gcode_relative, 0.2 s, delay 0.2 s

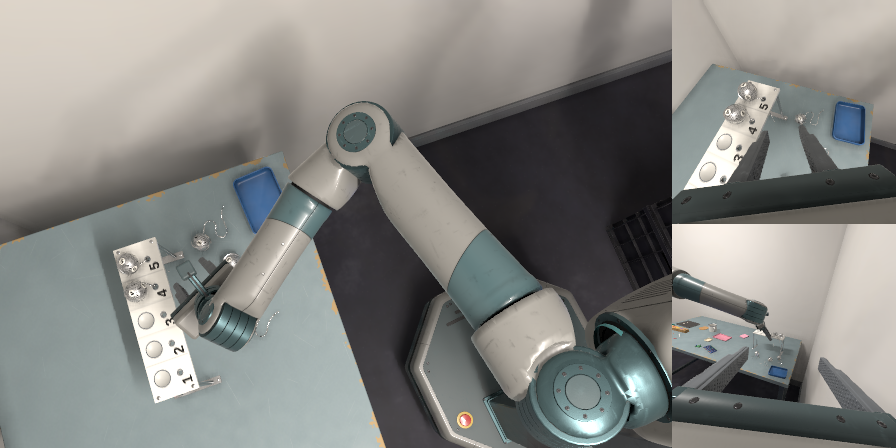R 686 -31 524, -14 95 -26, 99 14 -1, 128. L 483 649 202, 51 21 -83, 38 -93 -1, 55. Camera 232 467 1349, 20 -9 -98, -42 -91 0

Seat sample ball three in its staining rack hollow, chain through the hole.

T1 G91 G1 X-0.1 Y-0.3 Z0.0
T2 G91 G1 X2.4 Y-19.6 Z-39.8 A0.2 B-0.6 C3.4 S54.5
